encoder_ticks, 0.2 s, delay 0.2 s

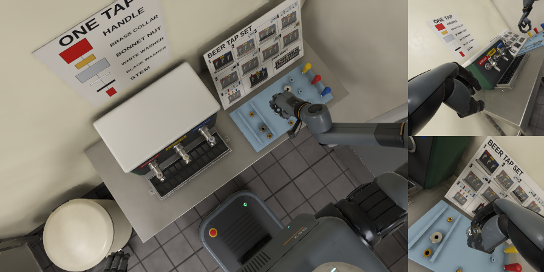R joints -26 83 -31 119 -6 -30 87, 386 -381 938, 1 -1 -100, 100 -9 1, 23, tips 17 26 124, 25 67 125, 6 64 125, -14 43 56. L joints -40 41 9 92 -49 58 68, 330 371 976, 37 -39 -84, -60 59 -54, 22, tips 17 -27 123, 25 -66 124, 6 -66 125, -14 -66 121. Torso joints 843. Base. Camera 316 44 2107, 15 -13 -98, -65 -76 0
1757,2987,1697,3400,1985,1707,3041,23,17,26,124,25,67,125,6,64,125,-14,43,56,1597,2514,2150,3099,1496,2709,2827,22,17,-27,123,25,-66,124,6,-66,125,-14,-66,121,843,0,0,2048

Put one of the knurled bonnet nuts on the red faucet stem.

1866,2952,1625,3555,2043,1494,2985,8,18,38,121,25,60,123,6,58,123,-13,42,56,1596,2514,2150,3100,1496,2709,2827,22,17,-27,123,25,-66,124,6,-66,125,-14,-66,121,843,0,0,2048
